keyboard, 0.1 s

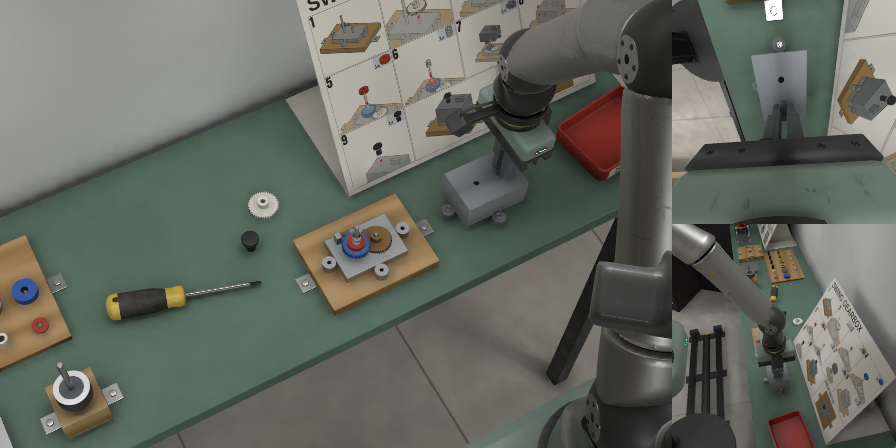R 242 1263 831, 0 100 0, -48 0 88, 7. Camera 1331, 1 86 50, 100 -1 0

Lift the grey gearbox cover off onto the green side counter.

> f2 x7
